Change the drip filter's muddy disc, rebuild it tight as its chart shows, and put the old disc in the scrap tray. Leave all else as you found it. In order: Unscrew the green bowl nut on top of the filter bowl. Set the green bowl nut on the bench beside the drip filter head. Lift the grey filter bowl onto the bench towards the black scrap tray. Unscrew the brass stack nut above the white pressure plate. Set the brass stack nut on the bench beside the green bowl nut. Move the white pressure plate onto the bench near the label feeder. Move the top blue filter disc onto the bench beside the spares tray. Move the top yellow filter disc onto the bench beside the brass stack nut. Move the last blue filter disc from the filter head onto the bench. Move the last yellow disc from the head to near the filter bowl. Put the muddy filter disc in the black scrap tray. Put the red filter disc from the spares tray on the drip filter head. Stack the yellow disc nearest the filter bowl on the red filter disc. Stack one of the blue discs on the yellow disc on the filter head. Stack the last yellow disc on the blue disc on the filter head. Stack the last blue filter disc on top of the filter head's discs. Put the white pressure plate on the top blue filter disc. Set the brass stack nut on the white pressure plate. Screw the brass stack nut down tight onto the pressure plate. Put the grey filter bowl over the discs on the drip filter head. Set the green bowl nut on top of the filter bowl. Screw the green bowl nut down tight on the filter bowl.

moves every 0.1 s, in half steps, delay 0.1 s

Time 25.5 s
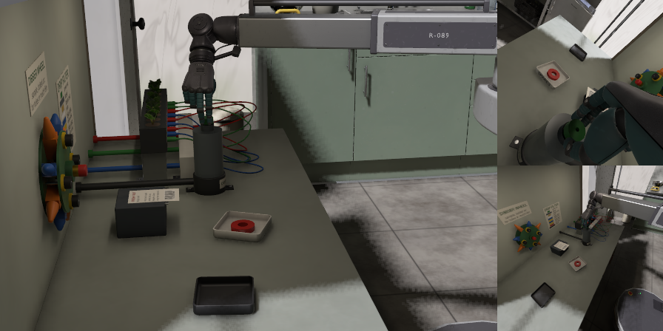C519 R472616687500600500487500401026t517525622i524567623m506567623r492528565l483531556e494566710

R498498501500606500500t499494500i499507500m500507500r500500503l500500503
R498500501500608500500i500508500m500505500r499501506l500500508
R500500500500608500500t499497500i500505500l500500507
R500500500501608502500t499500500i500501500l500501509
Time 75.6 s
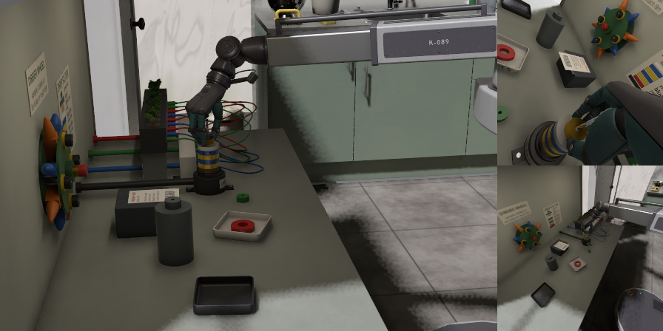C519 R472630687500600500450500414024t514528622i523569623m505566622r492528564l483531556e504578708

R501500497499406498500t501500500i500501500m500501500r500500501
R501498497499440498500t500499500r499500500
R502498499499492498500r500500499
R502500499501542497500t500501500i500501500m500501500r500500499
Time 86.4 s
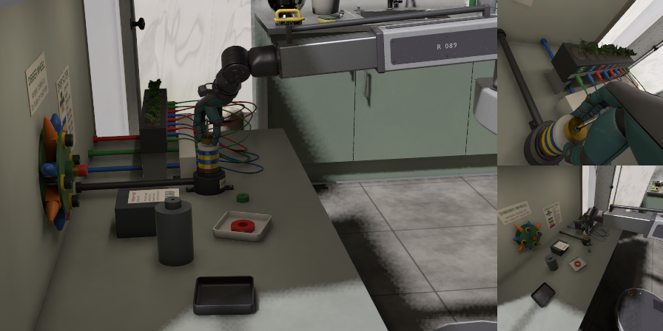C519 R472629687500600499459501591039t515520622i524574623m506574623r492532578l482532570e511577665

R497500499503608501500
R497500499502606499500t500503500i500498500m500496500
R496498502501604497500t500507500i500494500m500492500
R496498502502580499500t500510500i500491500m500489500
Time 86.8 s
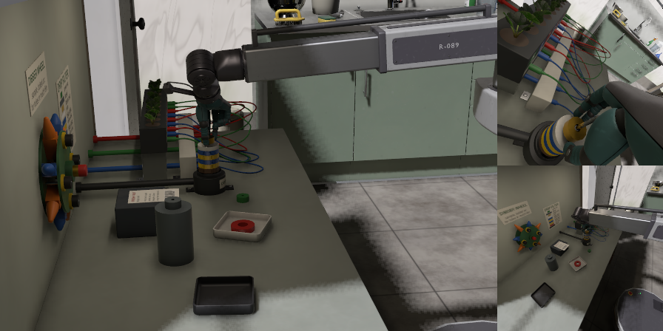C519 R472629687500600499527501596036t515522622i524573623m506572623r492532578l482532570e496577661

R496498502502540499500t500510500i500490500m501494500
Rt500498499i500498500m500499499
Rt502510497i499497499m500493497r500499498l500500499
Rt503520493i498493498m499488495r500499496l501499497
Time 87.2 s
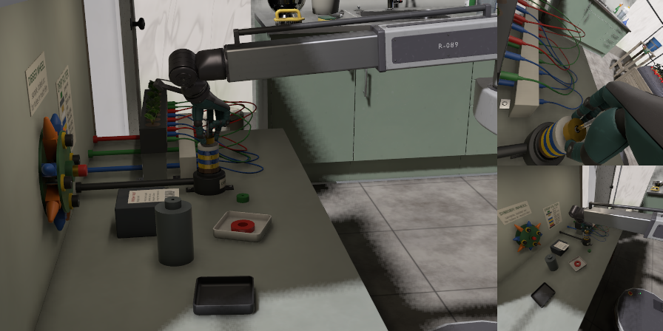C519 R472629687500600500552500586029t514524622i524568623m506568624r492532578l482532570e486577663

R498500501500488500500t503521493i499492498l502499496
R498500501500466500500i499492498r500499496l502499496
R498500501500440500500r500499496l502500496
R499500503500412500500t501519494r500499496l501499496
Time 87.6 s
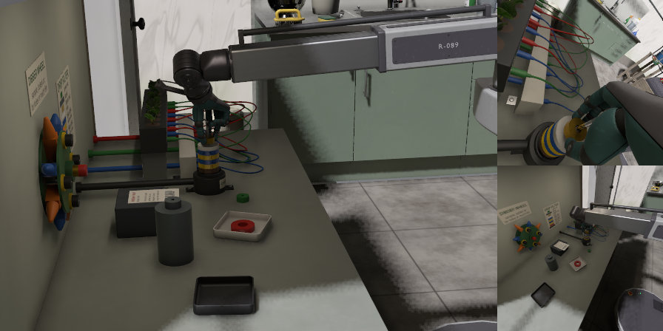C519 R472629687501600500529500596025t516527622i524567623m505566623r492530574l483531565e492577661

R499500503499394503500m500488496r500499496l501499496
R498498501499390503500t500521493i499491498m500487495r500499496l501499496
R498498501501390502500t500524492i499490498m500486495r500499496
R500500500499390503500t501527490i499488497m500485494r500499496
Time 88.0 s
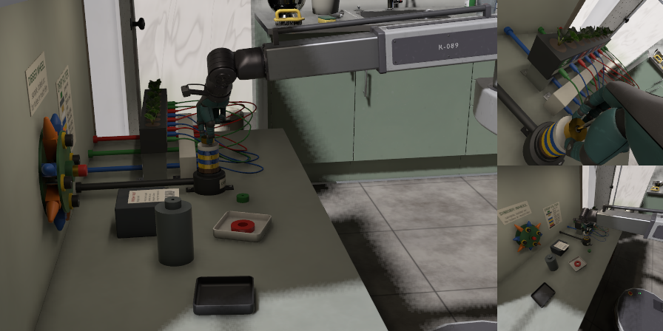C519 R472629687501600500460500592025t516527622i524567622m505566623r492529570l484530560e508577664

R500500500498390501500r500499496l500501499
R500500500498390501500t501526490r500499496l500501499
R500500500498392501500l500501499
R500500500496390502500
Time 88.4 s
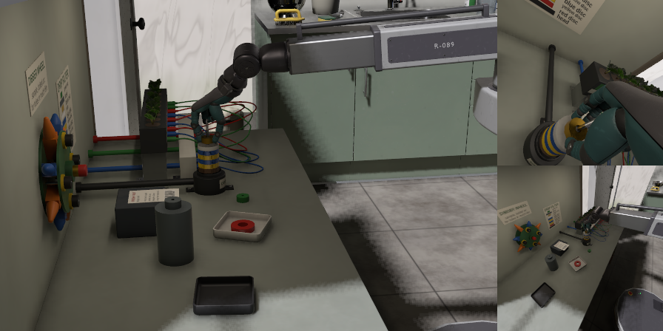C519 R472629687501600501403501524024t516527622i525567622m505567623r492528566l484530558e524577682

R498500501496390502500
R500500500496390502500t500525490m501484493r499501498
R500498500498394501500t500513496i499494499m501492497r500500499
R499498498497402499500t501500500i500501500m499500500r500500501
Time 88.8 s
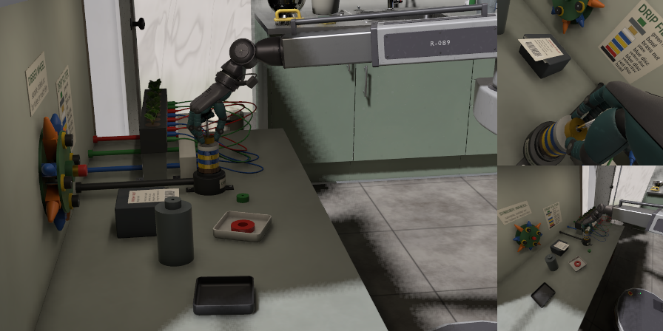C519 R472629687500600501411500454024t516527622i525566622m506567623r492528565l483531557e521577696

R499498498497436499500t501500500m499500500
R498498501497488499500t500499500i500501500m499501500
R498500501496536497500i500501500r500500499
R500502500497572499500t499500500i500501500m500501500r500500499
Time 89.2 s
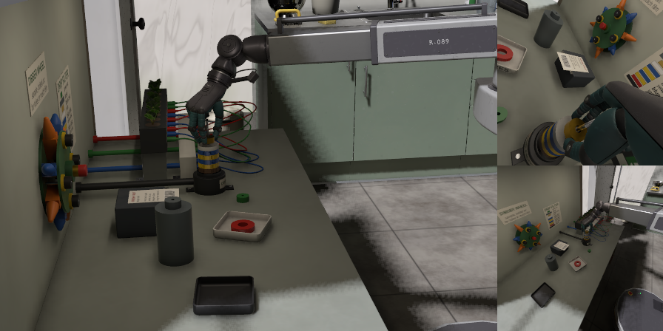C519 R472629687500600501429500430028t517525622i525568623m505568624r492528567l483531558e513577704

R500500500500590500500t499496499i500505500m500505499r499500500l500500501
R499500498500596500500t499495499i499507500m501507499r500500503l500499504
R499500498500598500500t499496500i499507500r499503506l499501508
R499500498500598500500i499503500m501502500r500502506l499501506
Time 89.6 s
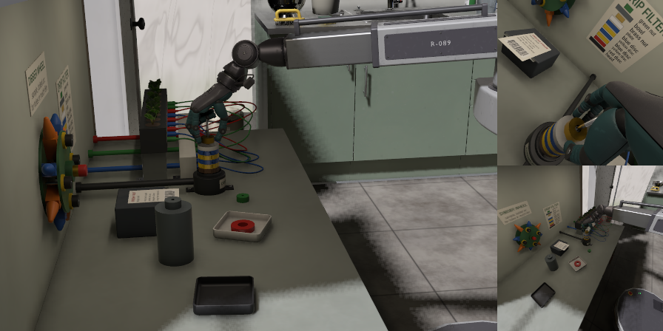C519 R472629687501600499401501488037t516521621i524574623m505574623r492528568l483530559e522577693

R497500499503596501500i499500500r500501505l500501504
R497502499503596501500i500498500m501499500r500500504l500500505
R497502499502598499500r499501504l500501506
R498500501502598499500r499502503
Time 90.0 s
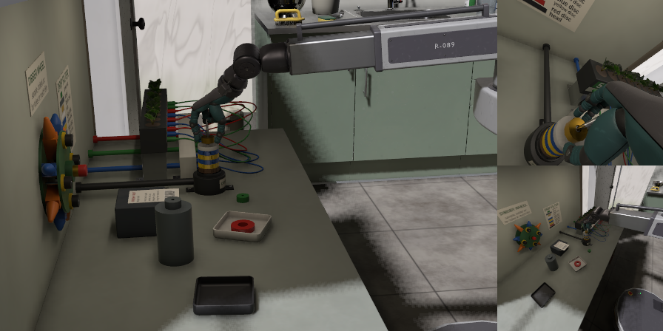C519 R472629687500600499417501556039t515520622i524575623m506575623r492530575l482531566e523577677

R498500501502596499500
R498500501502598499500l500501502
R498500501502596499500t500504500i500498500m500497500
R498500501501592497500t500507500i500495500m500493500
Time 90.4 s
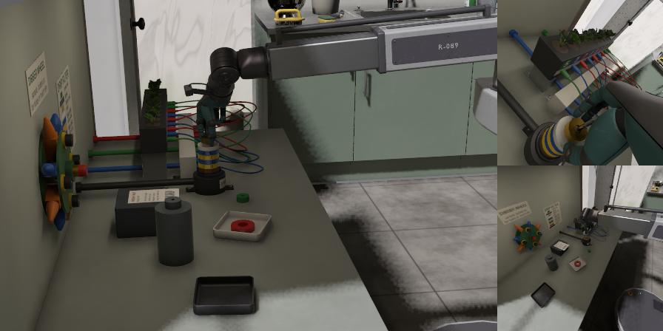C519 R472629687499600499475501597039t515520622i524574623m506574623r491532578l482532570e510577664

R500500500501572497500t500510500i500491500m500490500
R498500501501536497500t500510500i500490500m500493500
R500500500501510497500t500499500i500496500m499500500
R500500500t501506498i499500500m500496499r500499499
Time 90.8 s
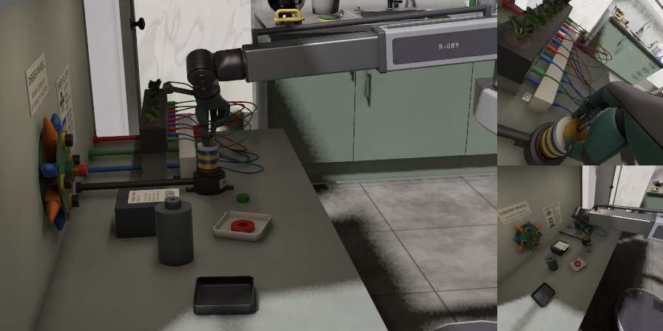C519 R472629687499600500516500599027t515526623i524567623m507568623r491532578l482532570e496577661

Rt502517494i498495499m499491497r500499496l501499498
R500500500500488500500t503525490i498490497m500487495l501499496
R501500502500466500500t502519493i499492498m500490496r500499496l502499496
R499500503500440500500t501520494i499490498m500488496r500499496l502500496
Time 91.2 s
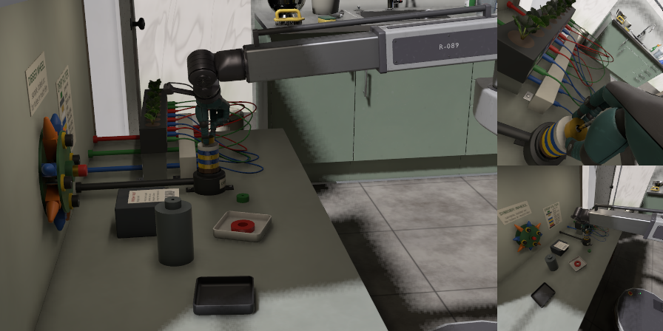C519 R472629687500600500509500600025t516528622i524568623m506568623r491531576l482531567e497577661

R499500503500412500500t500521493i499489498m500487496r500499496l502500496
R498500501500396500500t501524491i498488497m499486495r500499496l501499496
R500500500498390501500t501528489i498488497m499485494r500499496l501499496
R500500500498390501500r500499496l500499496
